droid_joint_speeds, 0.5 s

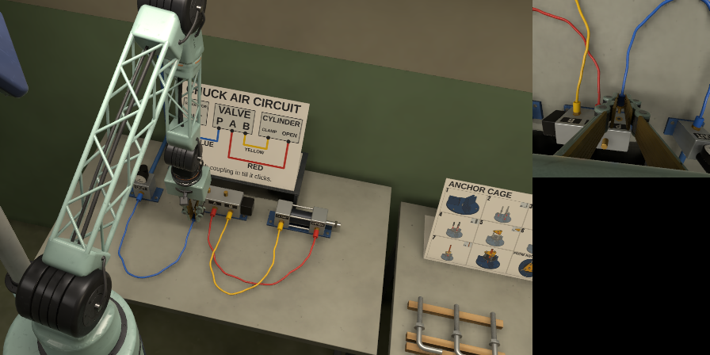R joints -32 53 134 -2 -14 -5, 513 308 67, 9 7 -99, -64 77 -1, 15. Torso joints 347. Base. Camera -17 -640 1563, 42 48 -77, 79 -61 5

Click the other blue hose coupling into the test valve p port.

[0.00, 0.02, -0.02, -0.03, 0.00, 0.02, 1.00, 0.000, 0.000, 0.000, 0.000]
